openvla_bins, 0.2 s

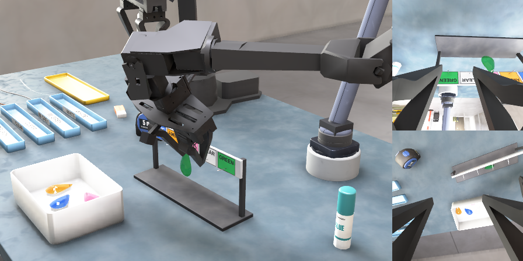R -92 -143 969, 0 91 41, 42 37 -83, 66. L -6 35 862, 33 67 66, -65 -34 68, 41. Camera 1292, -1 -92 -38

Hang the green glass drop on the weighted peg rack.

128 128 128 128 128 128 255 115 138 159 126 124 135 159
